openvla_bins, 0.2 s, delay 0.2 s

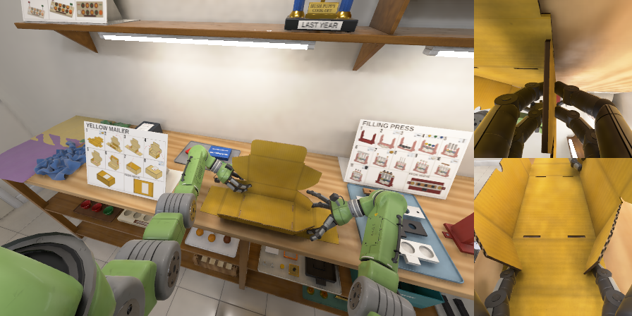R 282 228 705, -77 34 55, 23 -65 72, 126, tips 19 -101 127, 18 102 128, -18 58 151, -18 -54 153. L 46 127 805, 83 54 12, 31 -62 72, 0, tips 18 6 145, 18 -6 146, -18 -5 146, -18 7 146. Base. Camera 674, 0 -75 -67

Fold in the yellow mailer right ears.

128 128 128 128 128 128 255 128 142 138 128 118 135 128 125 127 128 128 128 128 128 128 128 128 128 0 128 129 129 128 128 128 128 129 127 128 128 128 128 128 128
